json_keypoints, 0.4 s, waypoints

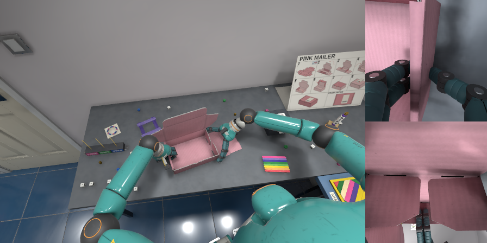R 492 12 30, 2 72 -69, -100 -2 -5, 126, tips 0 -91 135, 12 90 136, -12 90 136. L 507 228 35, 10 -25 -96, 1 97 -25, 4, tips 0 11 143, 12 -10 144, -12 -11 145. Base. Camera 146 251 848, 54 -16 -83, -36 -93 -5
{"right": {"points": [489.9, -74.3, 113.5, 565.0, 14.0, 34.0, 419.1, 10.6, 26.8], "thumb": [0.0, -90.8, 135.2], "index": [11.5, 90.1, 136.4], "middle": [-11.5, 89.9, 136.2]}, "left": {"points": [494.5, 258.6, 150.2, 506.6, 239.8, 31.7, 506.5, 216.7, 37.8], "thumb": [0.0, 10.5, 143.0], "index": [11.5, -10.1, 144.1], "middle": [-11.5, -10.8, 144.5]}, "base": [0.0, 0.0, 0.000]}

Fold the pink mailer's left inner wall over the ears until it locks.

{"right": {"points": [490.2, -74.2, 113.2, 564.9, 14.2, 33.6, 419.0, 10.3, 26.5], "thumb": [0.0, -90.1, 135.7], "index": [11.5, 90.0, 135.7], "middle": [-11.5, 89.6, 136.5]}, "left": {"points": [494.6, 231.3, 149.3, 504.8, 238.6, 29.5, 505.1, 217.3, 30.1], "thumb": [0.0, 2.8, 139.2], "index": [11.5, -4.1, 141.8], "middle": [-11.5, -2.1, 141.3]}}
